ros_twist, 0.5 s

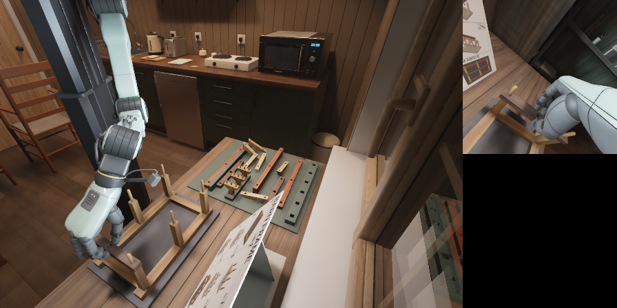R 219 -651 106, -7 2 -100, -49 -87 1, 16, tips 20 37 148, 30 72 150, 9 72 150, -13 45 71. Base. Camera 533 -960 594, -1 82 -57, 100 1 -2

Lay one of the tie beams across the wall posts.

twist: {linear: {x: 0.000, y: 0.000, z: 0.000}, angular: {x: 0.00, y: 0.00, z: 0.00}}
gripper: {position: 0.021}
thumb: {thumb_x: -0.004, thumb_y: -0.041, thumb_z: 0.010}
index: {index_x: 0.003, index_y: 0.024, index_z: 0.006}
middle: {middle_x: 0.001, middle_y: 0.023, middle_z: 0.007}
ring: {ring_x: 0.000, ring_y: 0.000, ring_z: 0.000}
cmd_vel: {linear: {x: 0.000, y: 0.000}, angular: {z: 0.000}}
